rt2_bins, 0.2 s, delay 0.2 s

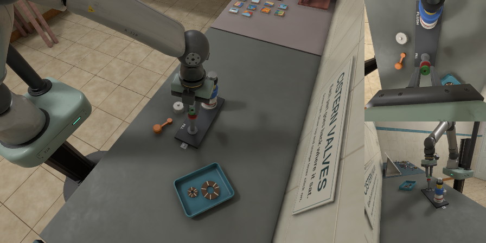R 537 299 148, 0 0 -100, 98 17 0, 24. Camera 712 -33 646, -30 46 -83, 87 49 -4

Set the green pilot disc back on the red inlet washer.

0 128 128 124 128 128 128 255
